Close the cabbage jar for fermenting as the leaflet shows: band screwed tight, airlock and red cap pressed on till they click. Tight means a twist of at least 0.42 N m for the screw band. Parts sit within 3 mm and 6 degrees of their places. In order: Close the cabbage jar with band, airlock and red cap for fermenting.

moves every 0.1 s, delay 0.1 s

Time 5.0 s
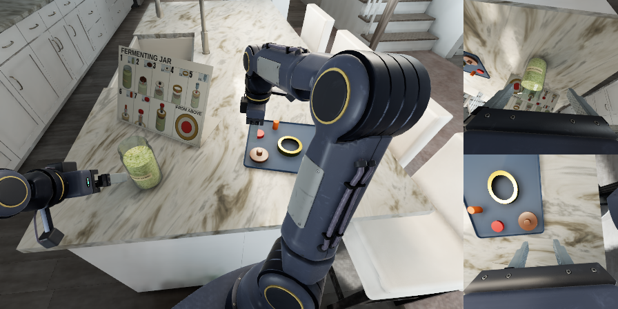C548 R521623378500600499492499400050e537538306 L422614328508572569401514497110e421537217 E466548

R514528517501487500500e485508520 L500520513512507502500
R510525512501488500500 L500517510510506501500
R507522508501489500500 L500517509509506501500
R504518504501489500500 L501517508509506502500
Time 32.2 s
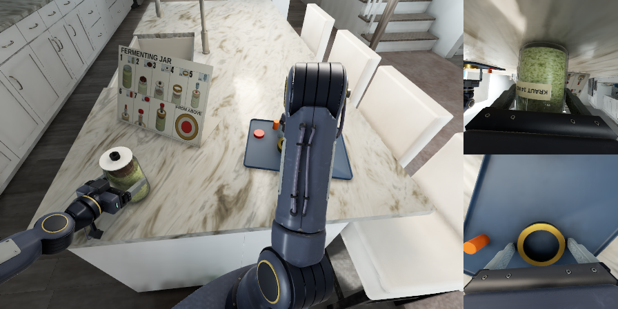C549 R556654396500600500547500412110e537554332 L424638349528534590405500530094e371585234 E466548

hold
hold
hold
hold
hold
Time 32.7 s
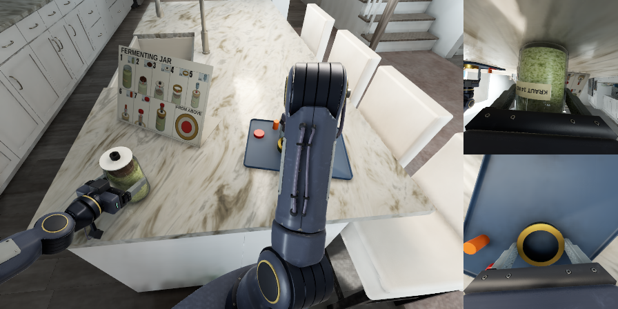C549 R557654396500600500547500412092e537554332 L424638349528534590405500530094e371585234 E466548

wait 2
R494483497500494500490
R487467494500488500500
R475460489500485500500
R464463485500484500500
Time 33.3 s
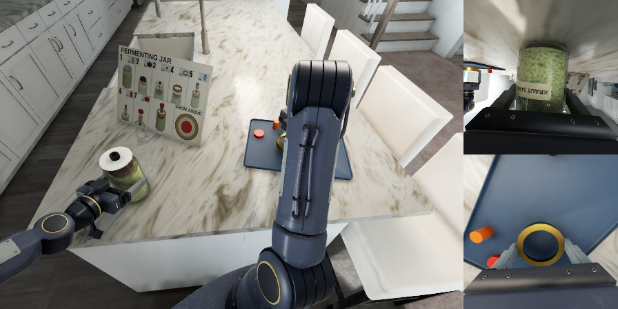C549 R553645395500600500556500417092e537549326 L424638349528534590405500530094e371585234 E466548

R457466483500483500500e495482473
R455470483500483500500
R453473482499483500500
R453476481499483500500
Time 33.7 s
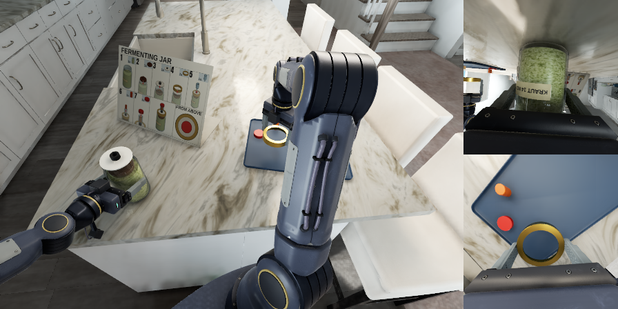C548 R535632388500600501575500433092e537542315 L424638349528534590405500530094e371586234 E466548

R450477481500482501500
R451479481500483501500
R450480481500483500500
R449481480500483500500
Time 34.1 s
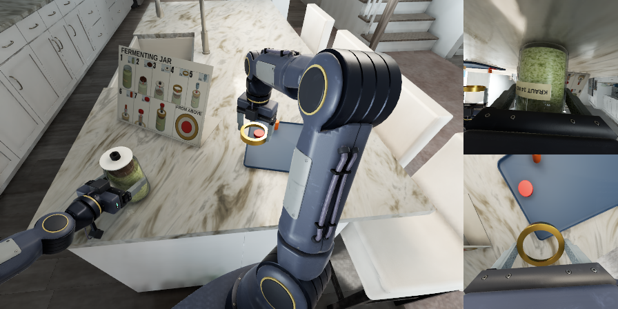C548 R514623380500600500589500454092e537539309 L424638349528534590405500530094e371586234 E466548

R449482480500483500500
R450483481499483500500
R448484480499483501500e482499499
R448485480500483501500
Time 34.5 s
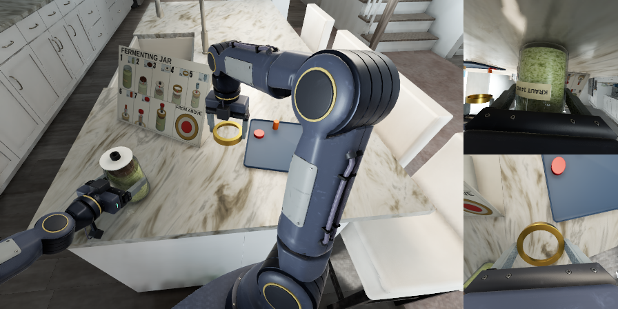C548 R493616373501600500597499477092e532539307 L424638349528534590405500530094e371586234 E466548

R449485480500483500500
R449486480500483500500
R448488480500482501500
R448488479500482501500
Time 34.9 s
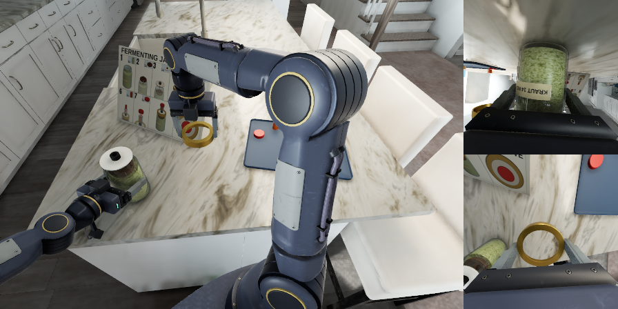C549 R471610364500600500600500502092e523539308 L424638349528534590405500530094e371586234 E466548

R448489480500483500500
R448491480500483500500
R448493480500483500500e464510502
R448495479500483501500e462512501
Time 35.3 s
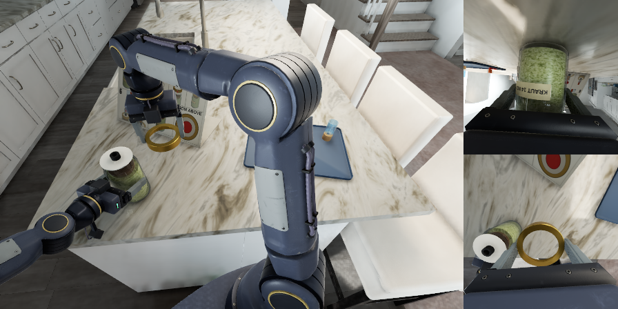C549 R449606356500600500596500527092e510543309 L424638349529534590405500530094e371586234 E466548

R447498479500483501500e460515501
R450503480500483501500e461517502
R462510485500483500500
R476514490500484500500
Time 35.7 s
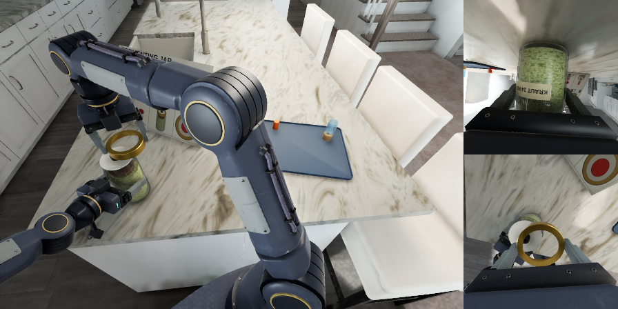C548 R428606348500600500586500550092e495549309 L424638349529534590405500530094e372585235 E466548

R489511496500490501500
R497506498
hold
hold
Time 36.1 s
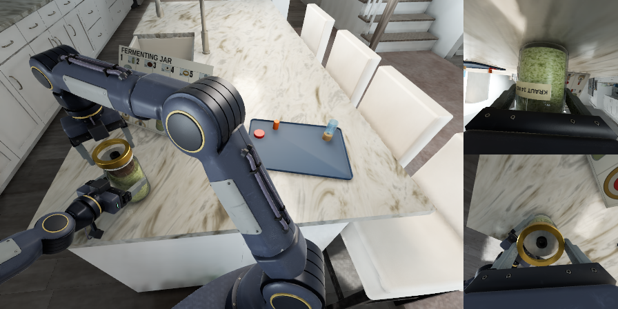C549 R423610346500600500580500560092e493550310 L424638349529534590405500530094e371586234 E466548

hold
hold
R502499500
hold
hold
R502500500
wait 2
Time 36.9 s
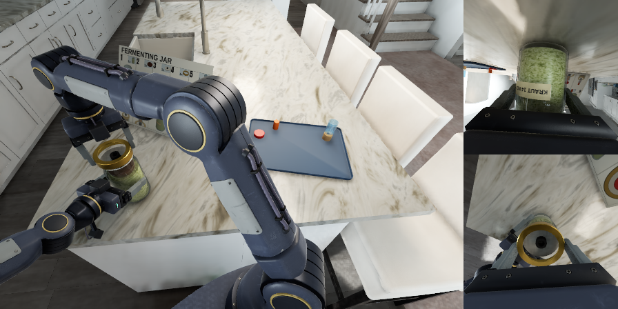C549 R423610346500600500580500560092e493550310 L424638349529534590405500530094e371585234 E466548

R501502500
R501504500
R501506500
R501507500
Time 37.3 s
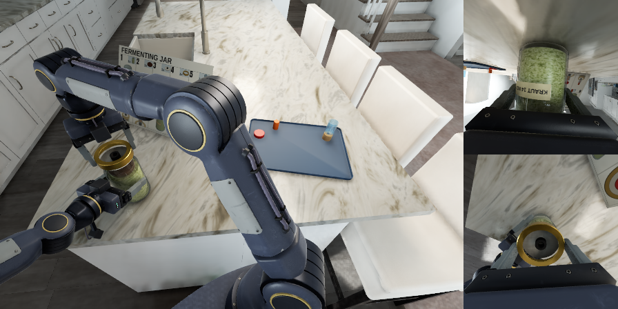C549 R423612346500600500580500560092e493550310 L424638349529534590405500531094e371585234 E466548

R502508499
R502507499
hold
hold
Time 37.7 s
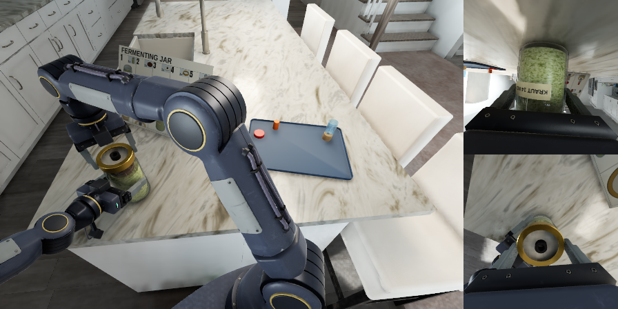C548 R423614346500600500580500560092e493550311 L424638349529534590405500530094e372586235 E466548

R502502500500503500500
R502502500500519500500
R502501500500537500500
R502501500500547500500
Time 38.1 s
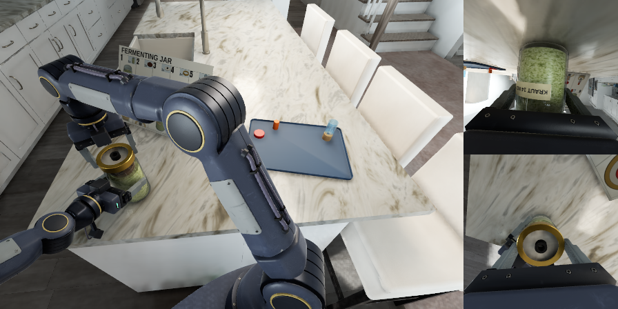C548 R423615346500600500592500538092e493550309 L424638349529534590405500530094e372585235 E466548

R502501500500549500500
R502502500500550500500
R502502500500550500500
R502501500500549500500
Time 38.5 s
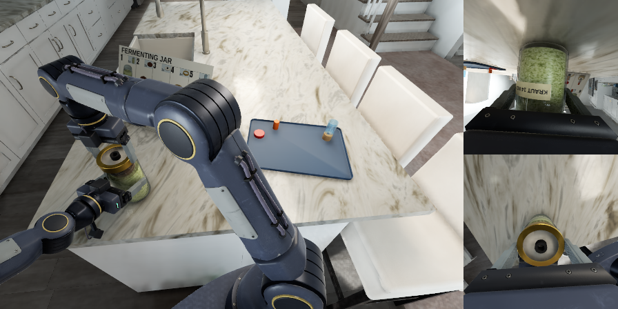C548 R423615346500600500595500469092e491550306 L424638349529534590405500531094e372585235 E466548

R502501500500549500500
R503501500500548500500
R503501500500548500500
R503501500500550500500
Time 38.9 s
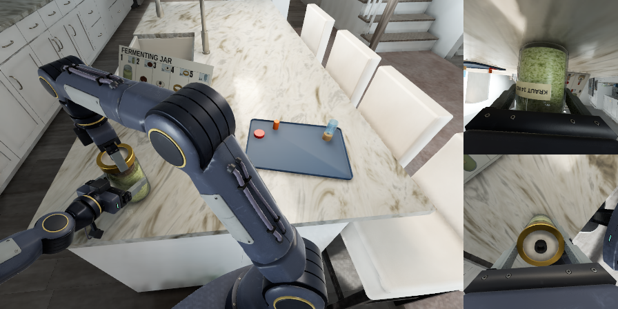C548 R423615346500600500554500416092e489550303 L424638349529534590405500531094e372585235 E466548

R503501500500549500500
R503501500500548500500
R503501500500548500500
R503501499500549500500
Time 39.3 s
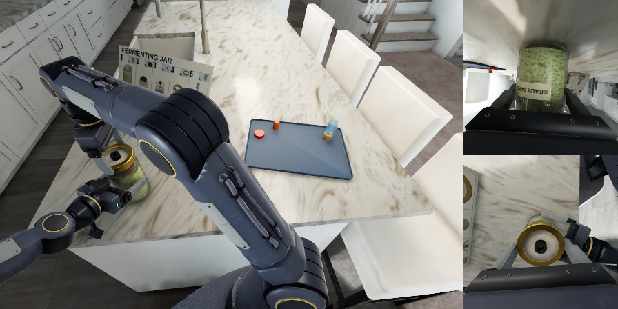C548 R423615347499600500486500401092e487550300 L424638349529534590405500531094e372585235 E466548

R503501499500549499500
R503501499500549499500
R503501499500548500500
R503502499500549500500
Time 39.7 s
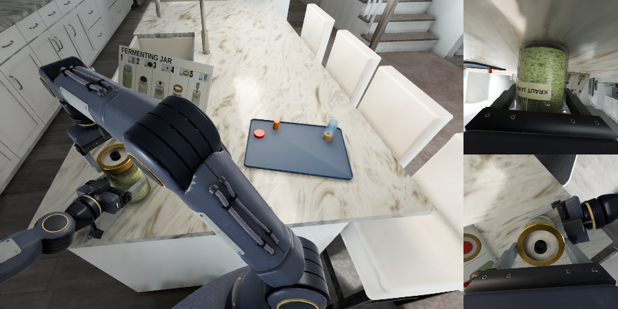C548 R423615347500600500426500433092e484551296 L424638349529534589405500531094e372585234 E466548

R503501499500549499500
R503501499499549499500
R503501499499549500500
R502501499500549500500
